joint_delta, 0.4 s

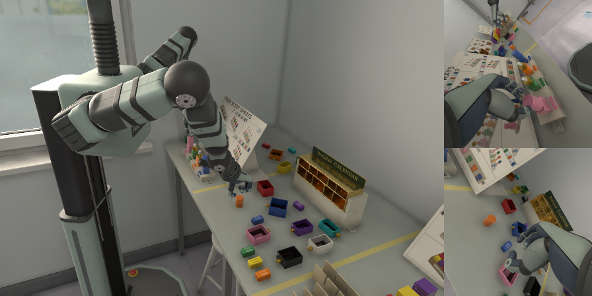R joints 120 11 31 117 7 20 -46, 447 -25 128, -1 -1 -100, 70 72 -1, 12, tips 14 22 91, 14 57 91, 6 37 63, -8 34 56. L joints 141 51 -76 118 -62 -23 -114, 189 448 122, 0 0 -100, -71 70 0, 27, tips 13 -19 104, 20 -60 105, 6 -59 105, -8 -34 55. Torso joints 817. Base. Camera 465 -818 708, -9 88 -46, 99 11 2

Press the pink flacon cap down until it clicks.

R500500500500500500500499t500499500i500500500m500500500r500500499 L498503504498502502500484t500492500i500510500m499509500r500500501 B500500500
